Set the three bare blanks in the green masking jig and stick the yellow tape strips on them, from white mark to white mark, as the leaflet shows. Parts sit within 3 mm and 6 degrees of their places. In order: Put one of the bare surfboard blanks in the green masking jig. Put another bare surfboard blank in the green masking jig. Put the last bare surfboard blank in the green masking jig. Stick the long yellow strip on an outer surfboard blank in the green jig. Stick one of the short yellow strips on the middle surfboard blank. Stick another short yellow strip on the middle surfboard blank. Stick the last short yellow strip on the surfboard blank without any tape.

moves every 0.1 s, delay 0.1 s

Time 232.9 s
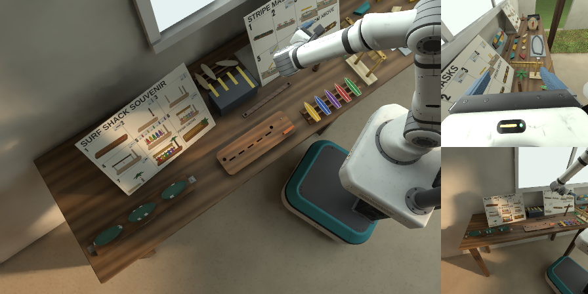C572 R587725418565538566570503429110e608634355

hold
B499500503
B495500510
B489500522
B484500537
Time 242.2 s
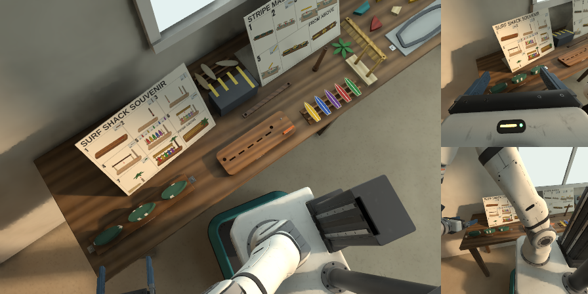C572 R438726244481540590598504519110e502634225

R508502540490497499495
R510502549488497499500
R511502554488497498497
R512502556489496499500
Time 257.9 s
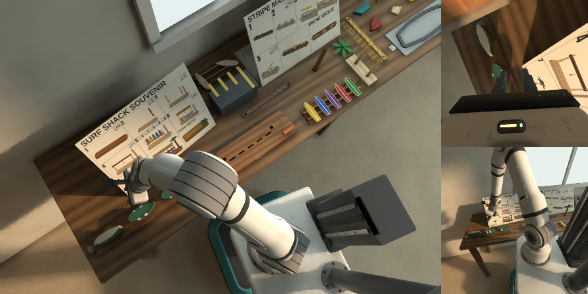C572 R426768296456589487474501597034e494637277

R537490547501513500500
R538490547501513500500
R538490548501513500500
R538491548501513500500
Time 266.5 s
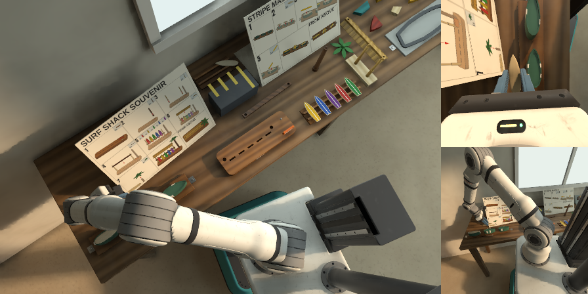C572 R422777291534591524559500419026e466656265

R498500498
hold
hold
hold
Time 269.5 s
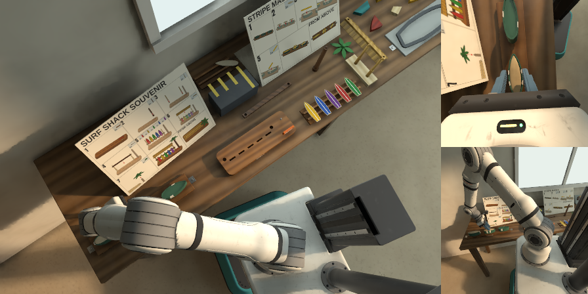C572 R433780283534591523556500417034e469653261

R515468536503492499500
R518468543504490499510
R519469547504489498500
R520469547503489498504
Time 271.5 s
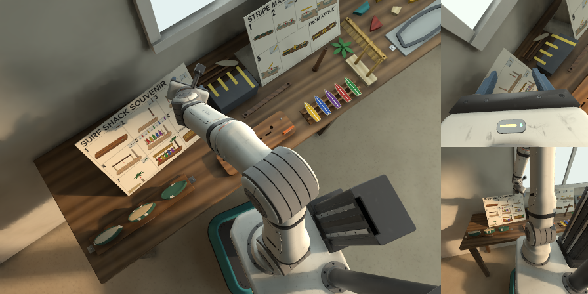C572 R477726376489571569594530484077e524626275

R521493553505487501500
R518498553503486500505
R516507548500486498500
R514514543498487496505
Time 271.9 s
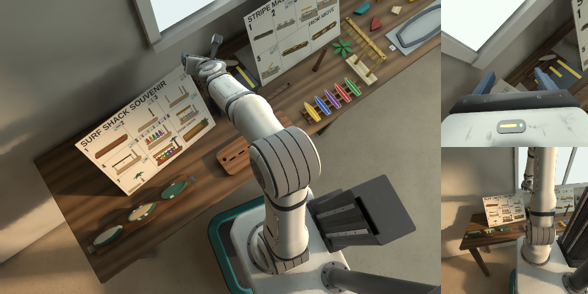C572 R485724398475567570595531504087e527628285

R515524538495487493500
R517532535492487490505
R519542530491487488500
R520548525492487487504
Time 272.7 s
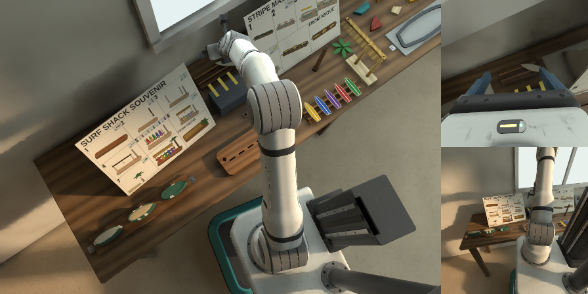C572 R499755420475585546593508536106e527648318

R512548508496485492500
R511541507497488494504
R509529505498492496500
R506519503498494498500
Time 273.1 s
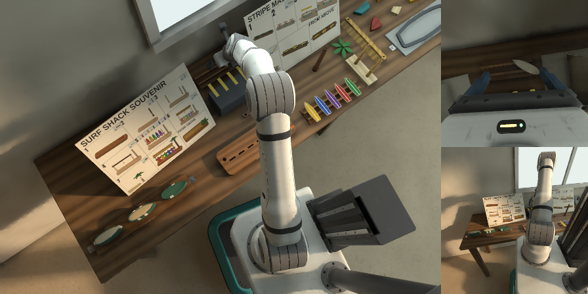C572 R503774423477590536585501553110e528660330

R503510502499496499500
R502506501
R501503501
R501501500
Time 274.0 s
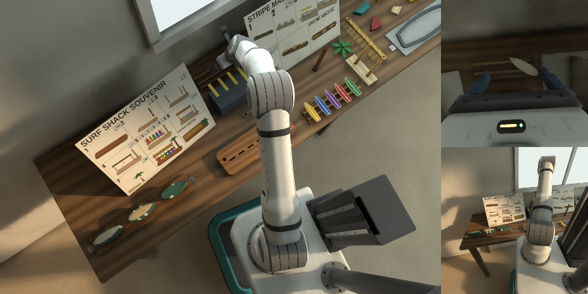C572 R505778424477591533582500557110e529665334

R505520503496500497500
R507522504496500496500
R508519504496500497500
R506514504
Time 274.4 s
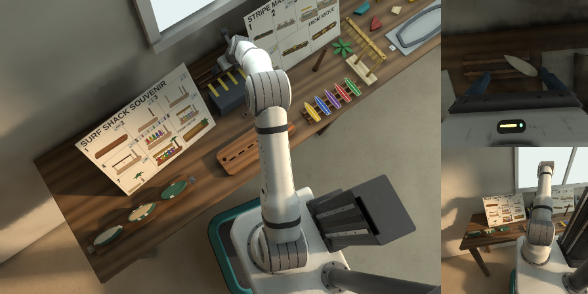C572 R507786426481594528582500557110e528671337

R503509501499500500500
R500506498499500500500
R497502496498500501500
R496500495497500501500
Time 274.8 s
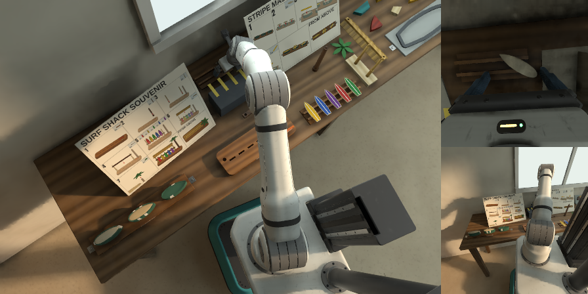C572 R508790426481595526582501557110e529674339

R496499495497500501500
R496499495496500501500
R495498495496500501500
R495498494496500501500
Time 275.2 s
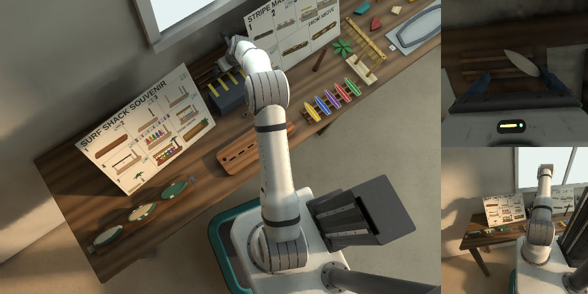C572 R506790424479596521582505557110e528674339

R494499493497500501500
R493499493497500501500
R492499493497500500500
R492499493497499500500
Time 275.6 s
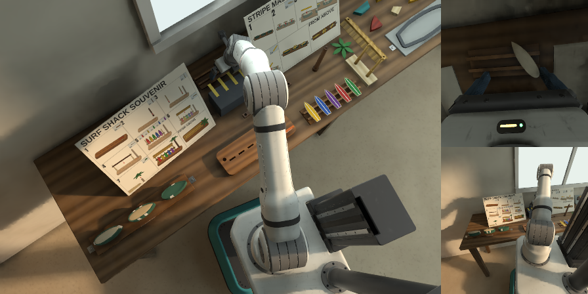C572 R504789421478596517582509556110e528674339

R492499492497499501500
R493499493497500501500
R494499495497500500500
R496499497
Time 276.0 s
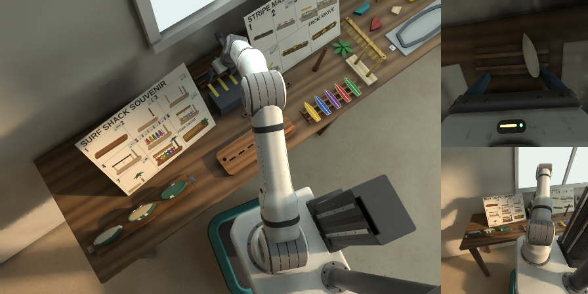C572 R501789418478597513582512556110e526674339

R500496502501500500500
R503492506504499501490
R504490510507498501500
R505492512508497500466
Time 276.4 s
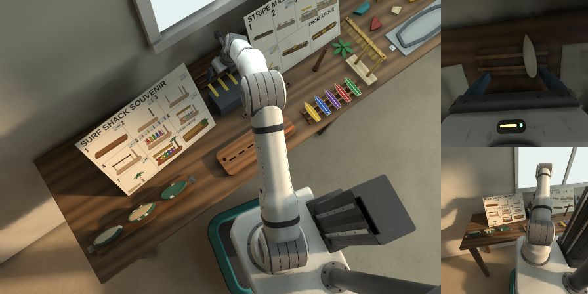C572 R501787419477596515581510558106e526673338

R504495513508497501500
R504497514508497502464
R504497514509496502500
R504497513509497502470
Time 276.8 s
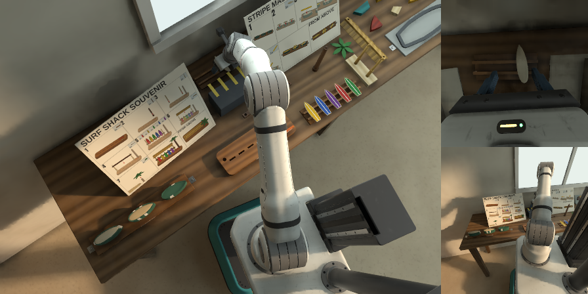C572 R503785425475593525578505562070e528672338

R503497510507498502500
R502498508505498501500
R501499505
R501500503502499500500
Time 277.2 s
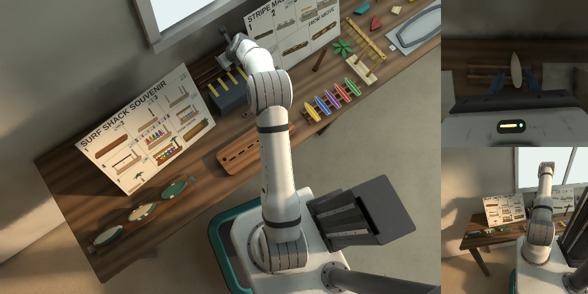C572 R504784429472590532576500565044e529672338

hold
hold
R499499500
hold
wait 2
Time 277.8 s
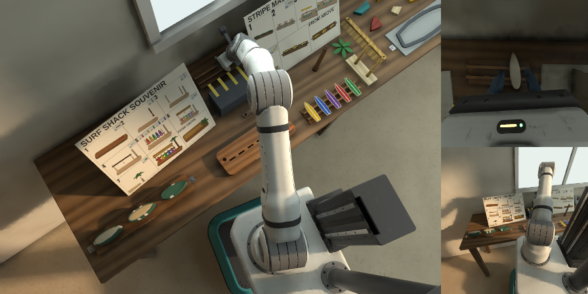C572 R504784429472590533576500566044e530672338

R498505503500499501492
R496510505501498501500
R496514505501498501500
R497512503
R498508502
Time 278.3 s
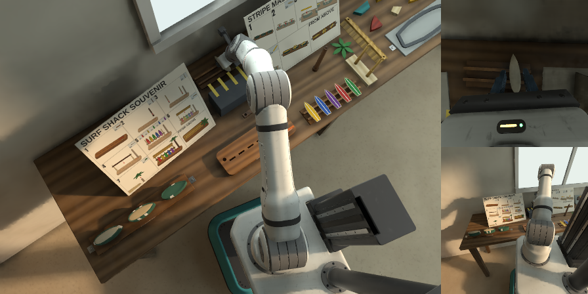C572 R503787431470589533574500567036e529675340

R499505501
hold
hold
hold
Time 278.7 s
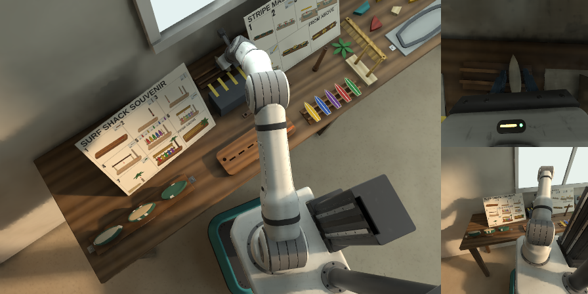C572 R502790431470589533574500567036e529677341

R500500500500500500487
hold
hold
hold
hold
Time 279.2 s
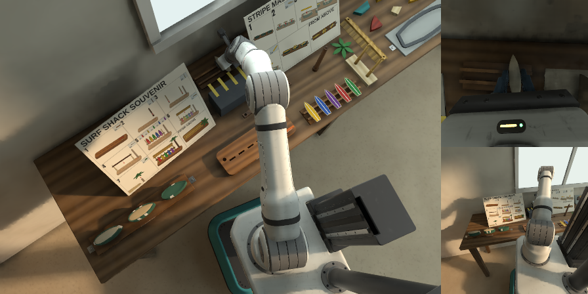C572 R502790431470589533574500567026e529677341

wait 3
R500493499501500501500
R499485497503500503500
R499473495505500504500
R498466492506500505500
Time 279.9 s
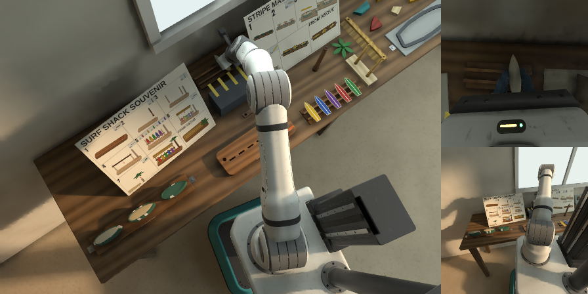C572 R502786431468588536574500567026e530675340

R497460490506501506500
R497460485506503506500
R498465474504510504500
R498474462501516501500
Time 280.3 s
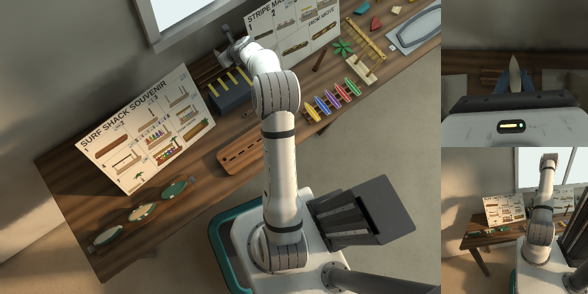C572 R501770426463581544576500565026e531662332

R498482454498519500500
R498487452497520499500
R499490450497521499500
R499491449498521499500
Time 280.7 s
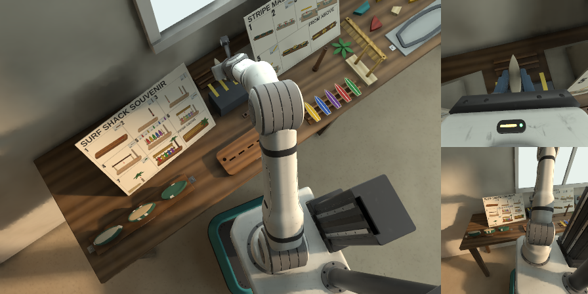C572 R501763407476582551591501542026e528647317

R499493448498521499500
R498495448498521499500
R495498448498521499500
R491500448498520499500
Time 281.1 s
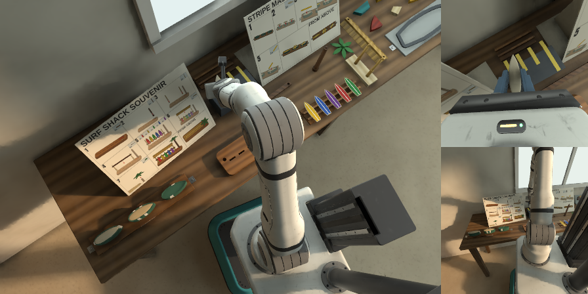C572 R500759387492584554599501514026e524637303

R485503449498520500500
R479506450497521501500
R472509451497521501500
R467511452498520501500
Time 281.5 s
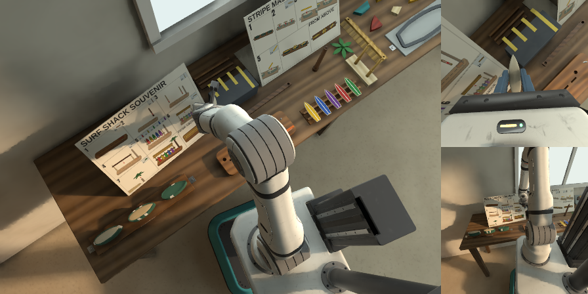C572 R494760366507585552599501485026e518633292

R464512453498520501500
R462513455498519501500
R461515457498519501500
R460516458498518501500
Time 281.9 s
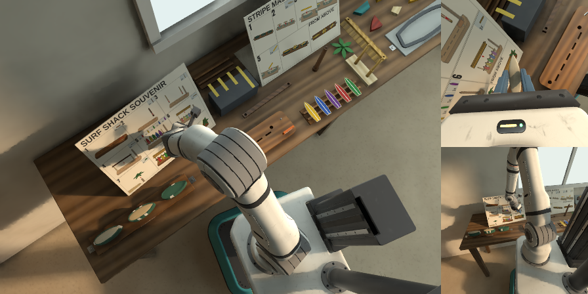C572 R479765347520586546591501459026e506635286

R460515458498518501500
R460515457498518501500
R460515457498518501500
R460515458498518502500
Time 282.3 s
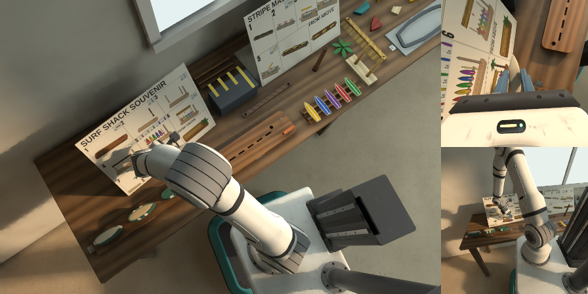C572 R464771329530587538577501437026e491640282

R463513462498517502500
R468511467498514501500
R477508477498510501500
R485506485498507501500
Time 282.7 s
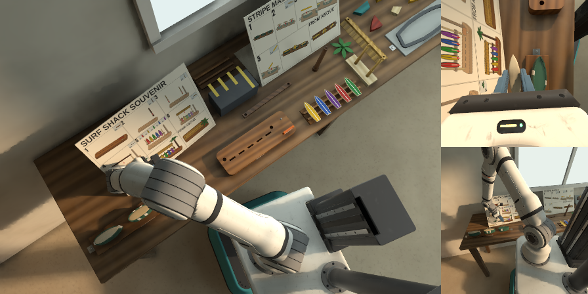C572 R450776314536588529562500421026e479647277

R492503492499504501500
R495502495
R497501498500501500500
hold
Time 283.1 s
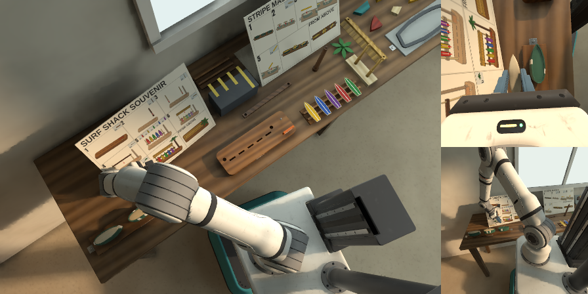C572 R447777311537589526558500418026e476649276

hold
hold
hold
R505501497
R512502493
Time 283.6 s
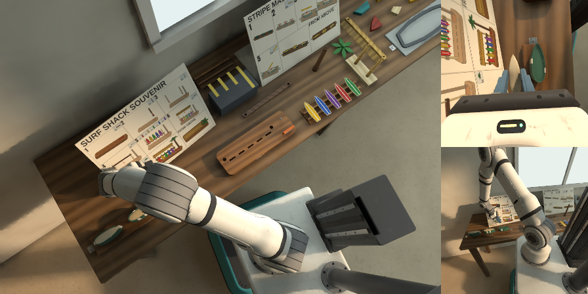C572 R446777311537589526557500418026e476650276

R520503488
R525504485
R527506483500501500500
R524507484
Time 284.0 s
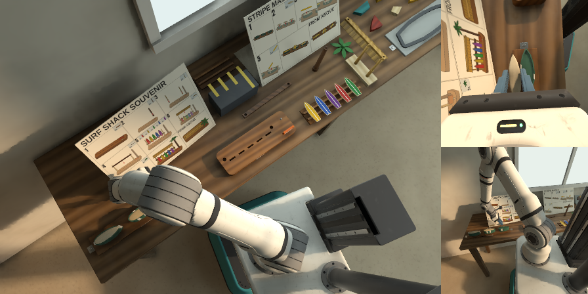C572 R455779306537589526557500418026e478647274

R516508489
R508509495
R502508499
R501505500
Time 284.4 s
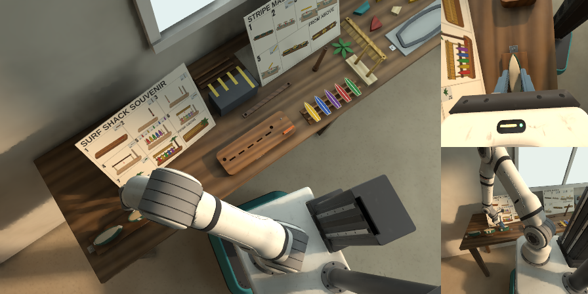C572 R460782302538589526557500418026e479647273

R500502500
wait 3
R500500500500500500508
hold
hold
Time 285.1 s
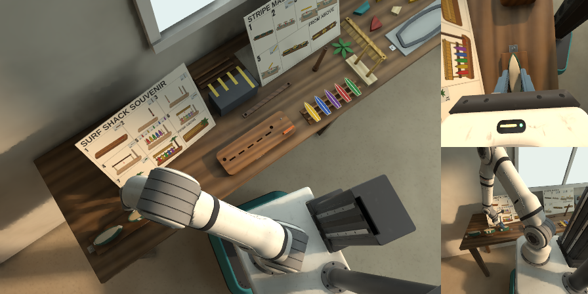C572 R460783302538589526557500418026e478647273

hold
hold
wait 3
R501493500
R502486502500499500500
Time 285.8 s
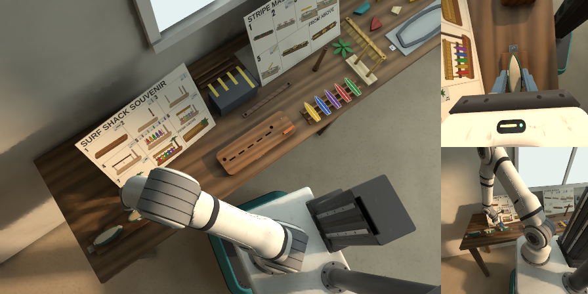C572 R460783302538589526557500418034e478647273

R508480514500495500500
R516480528500489500500
R523482542501484500500
R528486549501481500500
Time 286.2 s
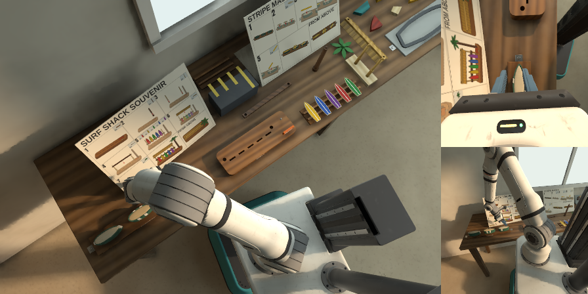C572 R465776309535589529565500424034e484642274

R530489552501479500500
R530490552501479499496
R530490552501479499500
R530490552501479500500
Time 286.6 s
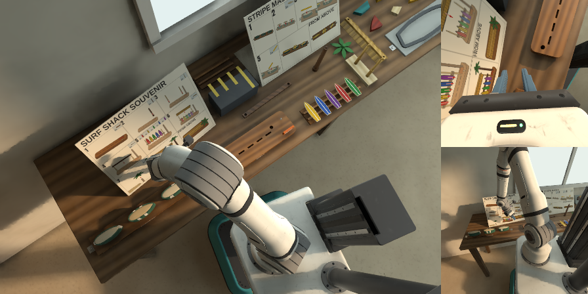C572 R477771330525589538583500445030e496637281

R530490552501479500500
R530490552501479500500
R530491552501479499500
R530492552501479499496
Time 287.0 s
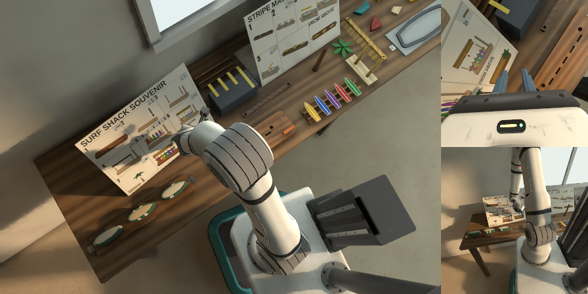C572 R489768351513589544596500471030e509634288

R530493551501479500500
R530494550502479500500
R530495550502479501500
R529496549502479501500
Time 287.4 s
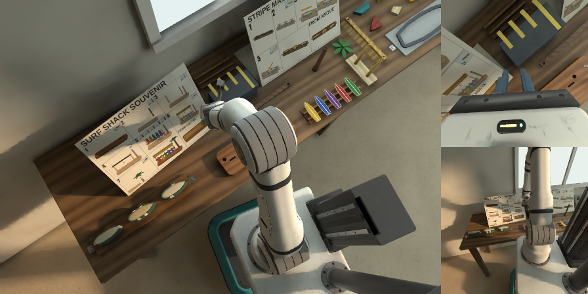C572 R501765372500588547600500501026e520635296

R528496549503479501500
R528497548504479501495
R528499546504480501500
R527499545505480501500
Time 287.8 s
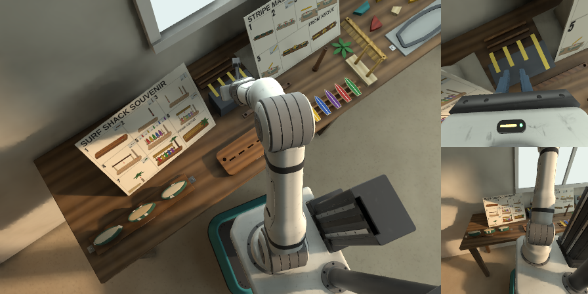C572 R513765391484586548595501530021e530638306

R524500540505482501500
R521500534505485502500
R516500524503489501500
R510500515502493501500
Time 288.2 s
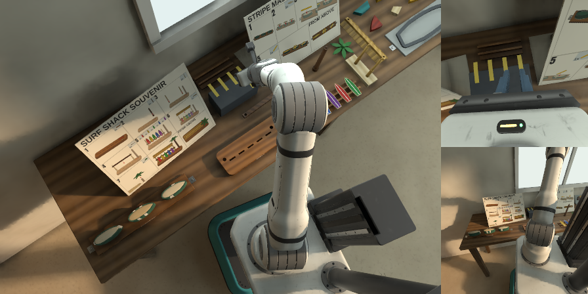C572 R522765406471583547585501552021e539645316

R505500508502496500500
R502500505
R502499503501499500500
hold
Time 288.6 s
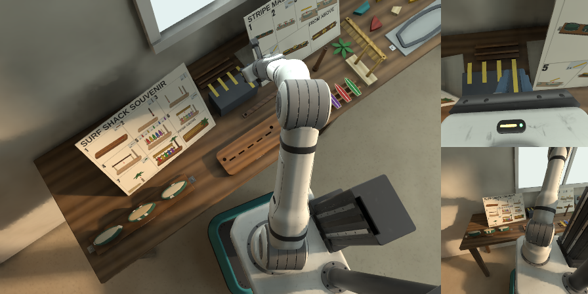C572 R524765410468582547582500557021e542648319

R500500500
hold
hold
hold
R497503503
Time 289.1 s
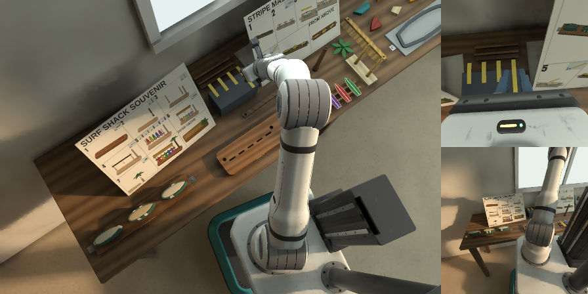C572 R525765410467582547582500557021e542648319

R494506508
R489512514
R487515518
R486518518
